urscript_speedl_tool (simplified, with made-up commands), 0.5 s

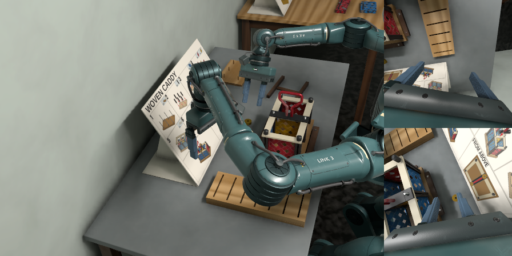R 139 851 1159, -22 87 -44, -85 6 53, 42. L -9 739 837, 0 100 0, -70 0 -72, 110. Base. Camera 954, -5 63 77, 100 8 0

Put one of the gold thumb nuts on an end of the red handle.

right: speedl(in_tool([-0.039, 0.029, 0.066, 0.11, 0.11, -0.36]), a=5)
right: rq_move(158)
left: speedl(in_tool([0.000, 0.000, 0.000, 0.00, 0.00, 0.00]), a=5)
left: rq_move(0)
set_base([0.000, 0.000, 0.000])
